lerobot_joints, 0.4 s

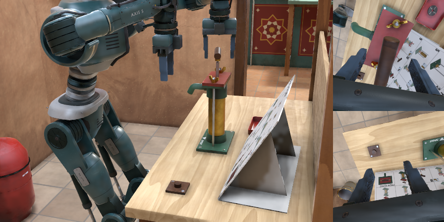R joints 115 61 -96 115 108 -99 54, 389 -260 331, 0 0 -100, -2 100 0, 53. L joints 103 9 -86 73 100 -100 -15, 495 0 330, 0 1 -100, 99 17 0, 76. Torso joints 420. Base. Camera 744 -1389 681, -28 89 -37, 96 29 -3
{"right_j1.pos": 114.9, "right_j2.pos": 61.0, "right_j3.pos": -95.7, "right_j4.pos": 115.1, "right_j5.pos": 107.7, "right_j6.pos": -99.2, "right_j7.pos": 53.7, "right_grip.pos": 48, "left_j1.pos": 102.8, "left_j2.pos": 9.0, "left_j3.pos": -86.0, "left_j4.pos": 72.5, "left_j5.pos": 100.0, "left_j6.pos": -99.7, "left_j7.pos": -15.4, "left_grip.pos": 69, "t1.pos": 420.2, "forward.pos": 0.0, "left.pos": 0.0, "turn_left.pos": 0.0}

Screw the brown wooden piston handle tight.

{"right_j1.pos": 114.9, "right_j2.pos": 61.0, "right_j3.pos": -95.7, "right_j4.pos": 115.1, "right_j5.pos": 107.6, "right_j6.pos": -99.2, "right_j7.pos": 53.7, "right_grip.pos": 48, "left_j1.pos": 102.7, "left_j2.pos": 6.8, "left_j3.pos": -85.9, "left_j4.pos": 57.7, "left_j5.pos": 97.6, "left_j6.pos": -101.4, "left_j7.pos": -24.9, "left_grip.pos": 69, "t1.pos": 420.3, "forward.pos": -0.1, "left.pos": 0.1, "turn_left.pos": 0.0}
